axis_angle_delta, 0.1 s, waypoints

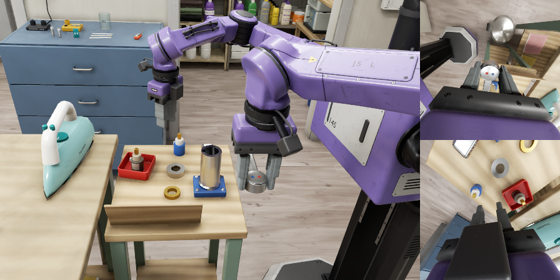R 547 -214 132, 1 0 -100, 68 73 1, 30. L 430 191 230, 0 0 -100, 99 -13 0, 41. Base. Camera 631 648 623, -20 -82 -54, -98 21 5

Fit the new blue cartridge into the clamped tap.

right position: -3.2 -1.7 -0.4; rotation: -0.10 0.90 -0.43 0.9
left position: 0.0 0.0 0.0; rotation: 0.62 -0.48 0.63 0.5; gripper: 3.1
base: 0.0 0.0 0.0
